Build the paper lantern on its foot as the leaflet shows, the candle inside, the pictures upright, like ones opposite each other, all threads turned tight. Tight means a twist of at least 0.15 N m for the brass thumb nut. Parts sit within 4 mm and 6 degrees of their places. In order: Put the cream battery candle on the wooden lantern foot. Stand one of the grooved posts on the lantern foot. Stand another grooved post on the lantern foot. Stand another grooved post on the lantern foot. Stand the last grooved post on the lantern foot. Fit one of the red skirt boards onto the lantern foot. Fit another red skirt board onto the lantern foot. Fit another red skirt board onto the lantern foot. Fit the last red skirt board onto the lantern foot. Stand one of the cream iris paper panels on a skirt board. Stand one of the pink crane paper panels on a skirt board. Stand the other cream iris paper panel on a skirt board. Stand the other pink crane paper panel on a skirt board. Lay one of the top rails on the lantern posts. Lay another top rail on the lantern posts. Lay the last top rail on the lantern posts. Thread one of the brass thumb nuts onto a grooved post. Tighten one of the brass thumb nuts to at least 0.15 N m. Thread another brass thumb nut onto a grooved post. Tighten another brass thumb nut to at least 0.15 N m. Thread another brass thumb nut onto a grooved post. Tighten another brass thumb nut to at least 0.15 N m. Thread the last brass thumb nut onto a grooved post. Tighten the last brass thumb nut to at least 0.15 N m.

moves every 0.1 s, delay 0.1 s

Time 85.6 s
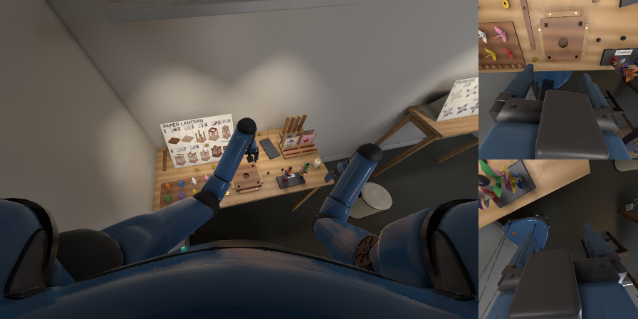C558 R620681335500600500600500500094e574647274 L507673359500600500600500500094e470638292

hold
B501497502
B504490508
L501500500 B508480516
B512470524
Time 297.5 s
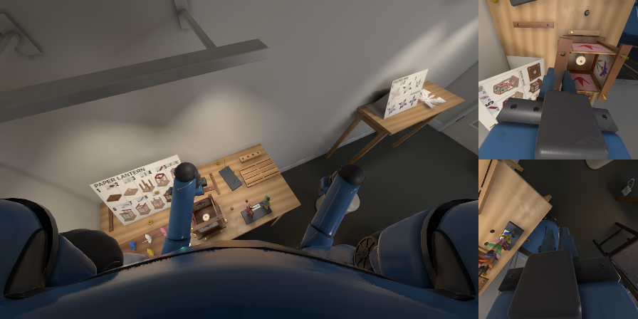C558 R598681318506599509598497478018e556654250 L453683319501600510533509406019e445654238

L497511491494493500500
L499512497494497500500
L500509500495499500500
L500505501
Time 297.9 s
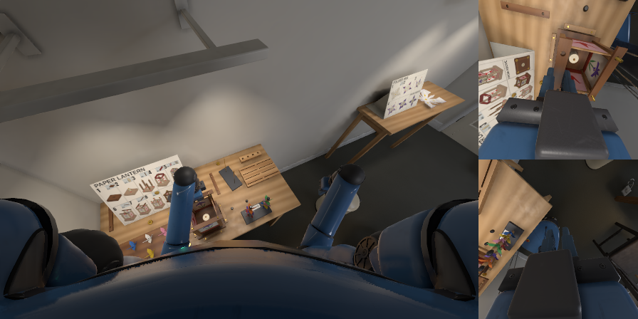C558 R598681318506599509598496478018e556654250 L452688315500600502542502409019e445654239

L500503500499500500500
hold
hold
hold
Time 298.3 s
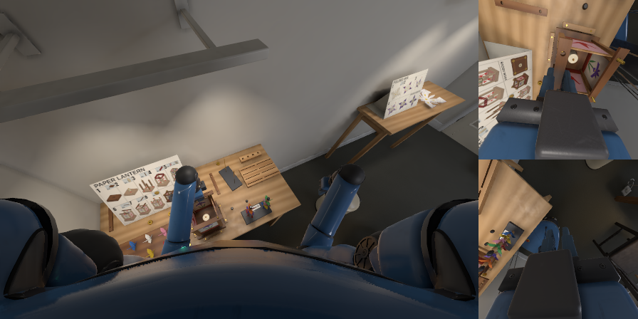C558 R598681318506599509598496478018e556654250 L452689315500600500542500409019e445654239

hold
hold
hold
L500500500499500501500
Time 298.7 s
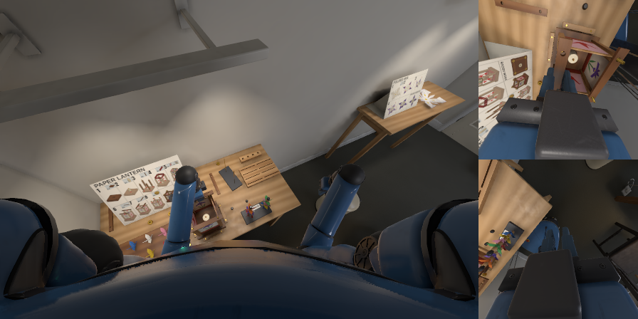C558 R598681318506599509598496478018e556654250 L452689315500600500542500409019e445654239

L500501500499500502500
L499501501
L499501501500500502500
L499502500
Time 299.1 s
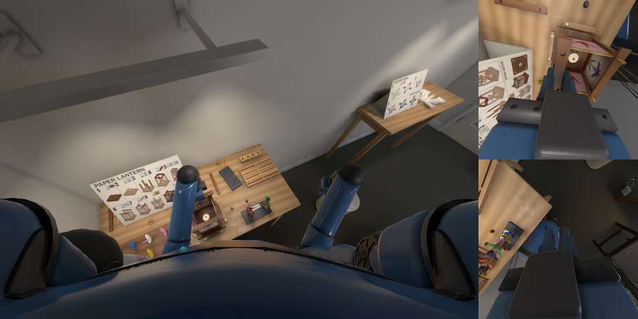C558 R598681318506599509598496478018e556654250 L452690316497600499542500409019e445654240

L500502500499500501500
L500503500
L500503500498500501500
L500504500
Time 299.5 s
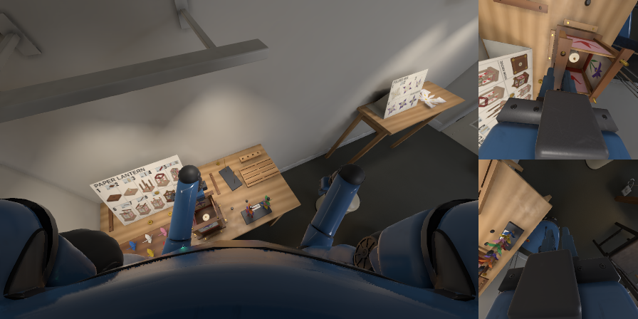C558 R598681318506599509598496478018e556654250 L452691316496600497542499409019e445654241

L500504500499501500500
hold
hold
hold
L500504500
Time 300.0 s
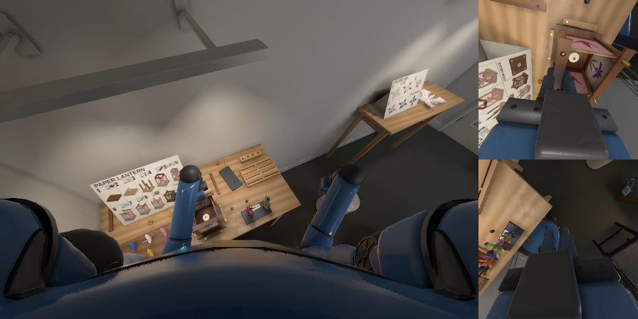C558 R598681318506599509598496478018e556654250 L452692316496600496542498409019e445654241

L500508500
L500509500
L500508500
L500507500
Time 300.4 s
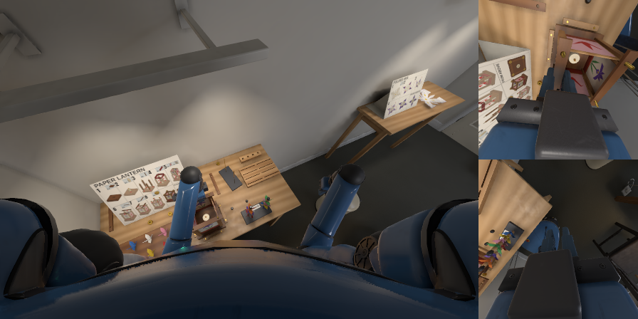C558 R598681318506599509598496478018e556654250 L452695316496600496542498409019e445654240

L500506499500500500510
L500503500
hold
L500502500
